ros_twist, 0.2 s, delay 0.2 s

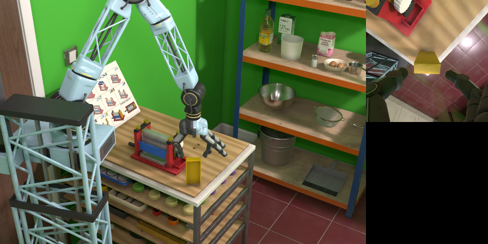R 303 -402 178, 2 0 -100, 31 -95 1, 77, tips 0 -51 175, 30 125 157, 0 49 178, -30 125 157. Base. Camera -1364 -823 1347, 83 23 -51, 27 -96 0

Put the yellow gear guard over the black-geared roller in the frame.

twist: {linear: {x: 0.002, y: 0.001, z: 0.001}, angular: {x: 0.00, y: 0.03, z: -0.02}}
gripper: {position: 0.078}
thumb: {thumb_x: 0.000, thumb_y: 0.000, thumb_z: 0.000}
index: {index_x: 0.000, index_y: 0.000, index_z: 0.000}
middle: {middle_x: 0.000, middle_y: 0.000, middle_z: 0.000}
ring: {ring_x: 0.000, ring_y: 0.000, ring_z: 0.000}
cmd_vel: {linear: {x: 0.000, y: 0.000}, angular: {z: 0.00}}
